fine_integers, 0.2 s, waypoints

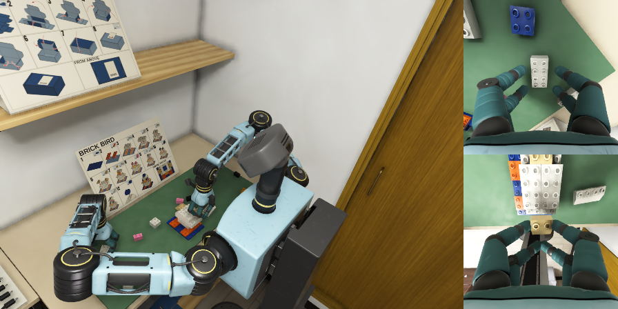R 320 -62 123, 0 -1 -100, 0 -100 1, 25, tips 19 -19 130, 19 22 131, -19 5 128, -19 -5 128. L 492 264 59, 0 0 -100, 77 64 0, 41, tips 18 29 131, 19 -29 131, -19 -28 131, -19 28 131. Base. Camera -180 582 1027, 43 -68 -59, -78 -61 14
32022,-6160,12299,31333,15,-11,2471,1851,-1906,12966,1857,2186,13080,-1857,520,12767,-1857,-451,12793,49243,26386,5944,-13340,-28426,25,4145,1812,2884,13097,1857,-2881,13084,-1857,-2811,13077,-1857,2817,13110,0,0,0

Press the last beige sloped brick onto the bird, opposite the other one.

32030,-6125,11060,31414,8,-47,979,1851,451,11852,1857,-1703,10979,-1857,-2145,10860,-1857,2289,10890,49246,26354,5947,-13337,-28421,13,4138,1813,2898,13097,1857,-2894,13080,-1857,-2837,13078,-1857,2814,13117,0,12,-3
